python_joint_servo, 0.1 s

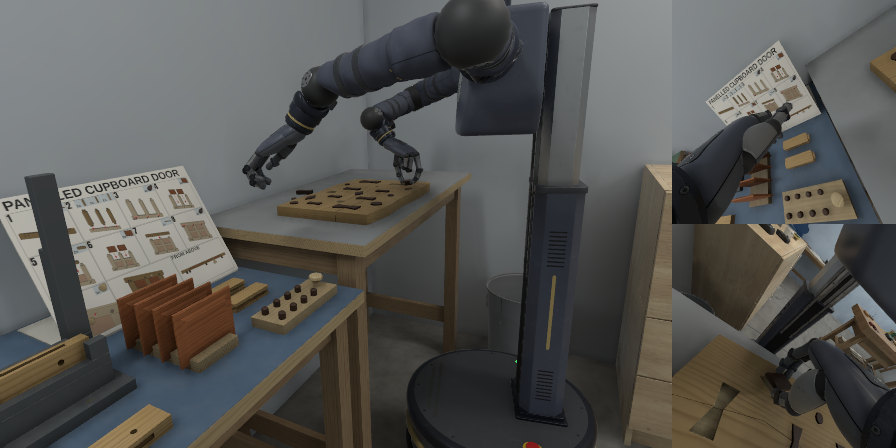R joints 71 46 -95 119 109 -83 -96, 281 -145 898, -5 1 -100, -97 25 5, 20, tips 15 28 124, 23 63 125, 6 63 125, -10 42 56, -22 42 51. L joints 52 88 -63 122 58 -52 44, 467 385 973, 0 0 -100, -100 0 0, 0, tips 64 -96 80, 23 -81 105, 5 -84 111, -13 -78 106, -32 -69 91. Torso joints 726. Base. Camera 92 1173 1133, 30 -91 -27, -95 -30 -5
right.servo_j([1.237, 0.806, -1.652, 2.081, 1.907, -1.449, -1.682])
right.gripper.move(0.020)
right.move_thumb(0.015, 0.028, 0.124)
right.move_index(0.023, 0.063, 0.125)
right.move_middle(0.006, 0.063, 0.125)
right.move_ring(-0.010, 0.042, 0.056)
right.move_little(-0.022, 0.042, 0.051)
left.servo_j([0.915, 1.542, -1.105, 2.132, 1.011, -0.911, 0.775])
left.gripper.move(0.000)
left.move_thumb(0.064, -0.096, 0.080)
left.move_index(0.023, -0.081, 0.105)
left.move_middle(0.005, -0.084, 0.111)
left.move_ring(-0.013, -0.078, 0.106)
left.move_little(-0.032, -0.069, 0.091)
torso.move(0.726)
base.move(0.000, 0.000, 0.000)

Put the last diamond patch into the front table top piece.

right.servo_j([1.215, 0.802, -1.661, 2.067, 1.885, -1.433, -1.687])
right.gripper.move(0.005)
right.move_thumb(0.016, 0.039, 0.121)
right.move_index(0.023, 0.059, 0.124)
right.move_middle(0.006, 0.059, 0.123)
right.move_ring(-0.011, 0.042, 0.056)
right.move_little(-0.021, 0.041, 0.051)
left.move_thumb(0.064, -0.097, 0.079)
left.move_middle(0.004, -0.084, 0.111)
left.move_little(-0.032, -0.069, 0.092)
